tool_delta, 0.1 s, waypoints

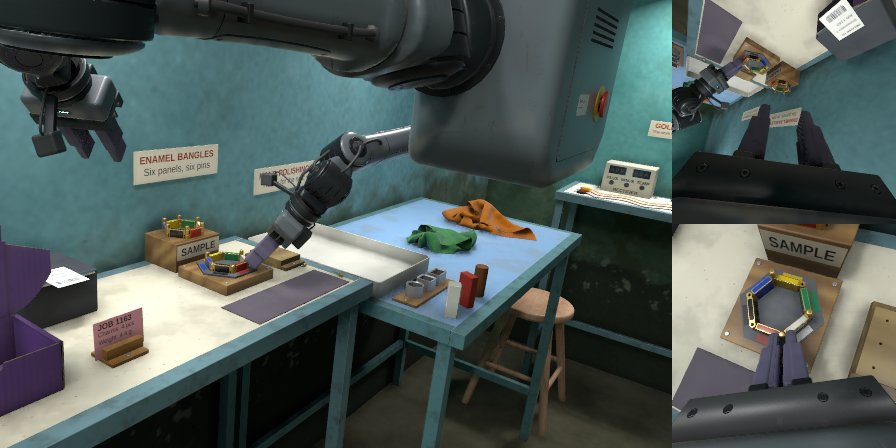R -120 389 1052, -62 78 5, 8 0 100, 7. L -302 146 772, 5 68 73, -100 0 7, 34. Base. Camera 436, 3 28 96, 100 -9 0

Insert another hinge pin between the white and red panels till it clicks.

R500500500500499501510 L500500499500500501500 B500500500
